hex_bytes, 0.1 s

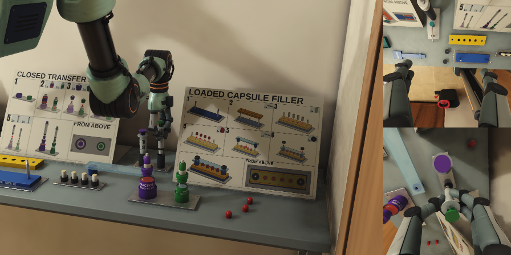R -87 482 1274, 3 100 6, 44 -6 89, 4, tips 0 -10 144, 12 11 146, -12 11 146. L -705 288 1280, 0 100 0, 97 0 -23, 126, tips 0 75 145, 12 -74 147, -12 -74 147. Base. Camera 604, 1 34 94, 100 -2 0

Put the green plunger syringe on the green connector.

7D37AE7C37787E6676FFF800800800800800800800800800800800800800800800000800800800800800800800800800800800800
